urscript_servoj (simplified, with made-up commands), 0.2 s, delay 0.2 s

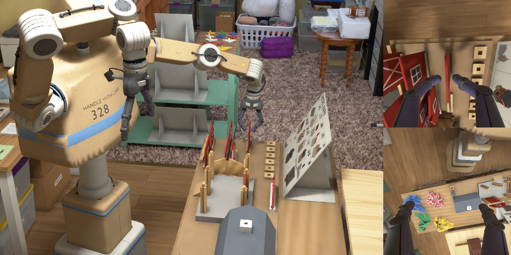R joints 158 18 -126 93 -84 61 57, 336 -233 535, 0 0 -100, 0 100 0, 126, tips 0 -74 146, 0 74 147. L joints 78 44 -141 22 -53 47 -77, 370 630 110, -6 -1 -100, 96 26 -6, 22, tips 0 19 146, 0 -19 147. Torso joints 621. Base. Camera 983 -1337 1181, -36 81 -46, 92 40 -1
right: servoj([2.7510, 0.3174, -2.1994, 1.6303, -1.4721, 1.0658, 0.9921])
right: rq_move(0)
right: set_thumb([0.000, -0.074, 0.146])
right: set_index([0.000, 0.074, 0.147])
left: servoj([1.3655, 0.7642, -2.4529, 0.3915, -0.9169, 0.8240, -1.3405])
left: rq_move(211)
left: set_thumb([0.000, 0.019, 0.146])
left: set_index([0.000, -0.019, 0.147])
set_torso([0.621])
set_base([0.000, 0.000, 0.0000])

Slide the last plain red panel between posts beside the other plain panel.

right: servoj([2.7514, 0.3178, -2.1988, 1.6313, -1.4724, 1.0658, 0.9927])
left: servoj([1.3502, 0.7608, -2.4526, 0.3828, -0.8958, 0.8272, -1.3263])
left: rq_move(245)
left: set_thumb([0.000, 0.009, 0.146])
left: set_index([0.000, -0.011, 0.147])
set_base([0.000, 0.000, -0.0001])
